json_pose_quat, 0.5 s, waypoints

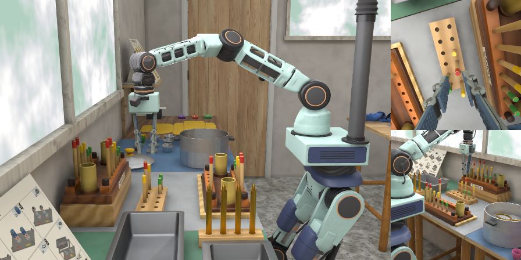R 633 165 206, -1 0 -100, 100 1 -1, 29. Base. Camera 490 1442 541, -2 -98 -21, -100 2 0
{"arm": {"position": [0.633, 0.165, 0.206], "rotation": [0.003, -0.703, -0.711, 0.002], "gripper": 0.029}, "base": [0.000, 0.000, 0.000]}

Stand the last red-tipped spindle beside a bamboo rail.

{"arm": {"position": [0.639, 0.165, 0.162], "rotation": [0.002, -0.704, -0.710, 0.001]}}
